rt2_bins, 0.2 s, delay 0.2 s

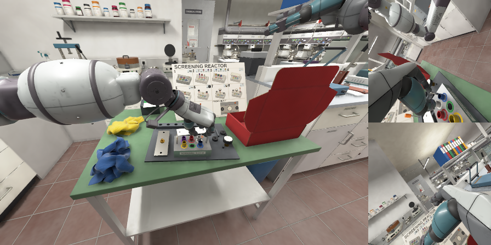R 649 -362 453, 78 57 -26, 62 -75 24, 119, tips 21 -14 152, 30 130 154, 6 130 155. L 630 -153 110, 37 -21 -90, 33 94 -8, 10, tips 21 -37 153, 23 -80 155, 9 -55 92. Camera 264 -17 404, 83 -16 -54, -19 -98 0

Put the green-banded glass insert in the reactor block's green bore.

0 128 128 128 128 128 128 0 128 128 128 128 128 128 128 128 128 160 119 129 134 133 102 228 128 128 128 128 128 128 128 128 128
